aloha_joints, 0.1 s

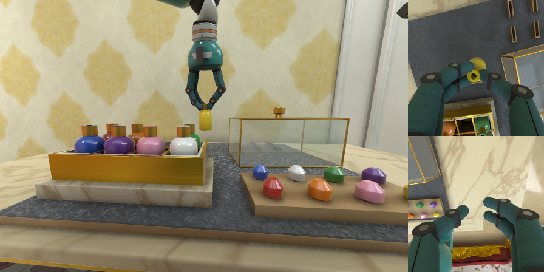R joints 140 99 -84 101 -68 109 -55, 454 -377 1018, -2 -1 -100, 0 -100 1, 21, tips 0 -19 145, 12 19 146, -12 19 147. L joints 145 49 -95 91 -77 79 -34, 573 37 954, 27 0 -96, -24 -97 -7, 7, tips 0 12 145, 12 -10 146, -12 -13 147. Torso joints 338. Base. Head 5 8. Camera 182 8 919, 99 9 -14, 9 -100 0
[2.535, 0.863, -1.663, 1.588, -1.344, 1.377, -0.595, 0.05, 0.000, 0.012, 0.145, 0.012, -0.010, 0.146, -0.012, -0.013, 0.147, 2.448, 1.719, -1.465, 1.760, -1.183, 1.896, -0.954, 0.17, 0.000, -0.019, 0.145, 0.012, 0.019, 0.146, -0.012, 0.019, 0.147, 0.338, 0.000, 0.000, 0.000, 0.087, 0.140]

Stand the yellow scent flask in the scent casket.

[2.578, 0.969, -1.643, 1.788, -1.322, 1.399, -0.494, 0.00, 0.000, 0.001, 0.140, 0.012, -0.004, 0.143, -0.012, -0.002, 0.143, 2.448, 1.719, -1.465, 1.761, -1.183, 1.896, -0.953, 0.17, 0.000, -0.020, 0.145, 0.012, 0.019, 0.146, -0.012, 0.019, 0.147, 0.338, 0.000, 0.000, 0.000, 0.086, 0.139]
